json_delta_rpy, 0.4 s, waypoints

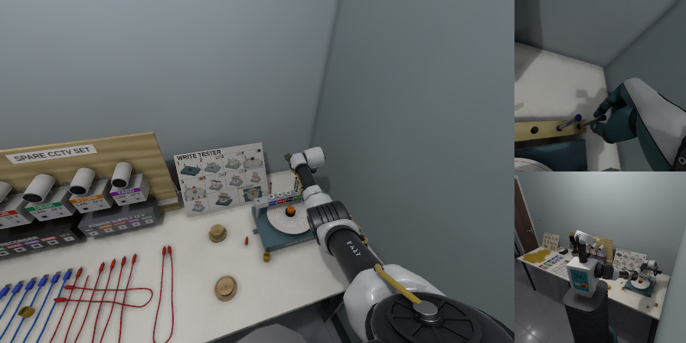R 597 -571 133, 0 0 -100, 76 -65 0, 0, tips 15 36 124, 17 55 125, 6 44 65, -10 40 58, -21 41 52. Base. Camera 72 -45 736, 70 -35 -62, -45 -89 0

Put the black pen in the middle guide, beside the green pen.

{"arm": {"position": {"x": 0.1, "y": -0.5, "z": 23.6}, "rotation": {"roll": 0.0, "pitch": 0.0, "yaw": 0.3}, "thumb": {"thumb_x": 1.8, "thumb_y": 10.8, "thumb_z": -3.2}, "index": {"index_x": 1.6, "index_y": -10.7, "index_z": -3.8}, "middle": {"middle_x": 0.0, "middle_y": 0.9, "middle_z": -2.1}, "ring": {"ring_x": 0.0, "ring_y": 1.4, "ring_z": -1.4}, "little": {"little_x": 0.2, "little_y": 0.9, "little_z": -1.3}}, "base": {"forward": 0.1, "left": 0.1, "turn_left": 0.0}}
